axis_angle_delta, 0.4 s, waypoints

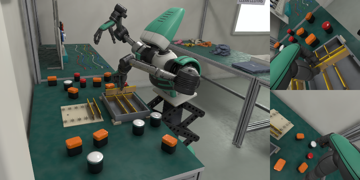R 423 -197 337, 0 0 -100, 100 0 0, 96, tips 15 -12 123, 21 106 124, 4 106 125, -13 107 122, -28 104 102. L 410 33 113, 2 0 -100, 5 100 0, 0, tips 15 -39 124, 24 -52 125, 6 -53 125, -11 -43 56, -22 -42 51. Camera 864 1050 590, -43 -81 -40, -89 45 5

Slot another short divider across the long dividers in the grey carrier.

right position: 0.0 0.0 0.0
left position: -0.5 -0.1 -2.0; rotation: -0.14 0.26 -0.96 2.3; thumb: 0.1 -1.0 -0.3; index: -0.2 0.6 -0.3; middle: 0.0 0.5 -0.2; ring: 0.0 0.0 0.0; little: 0.0 0.0 0.0
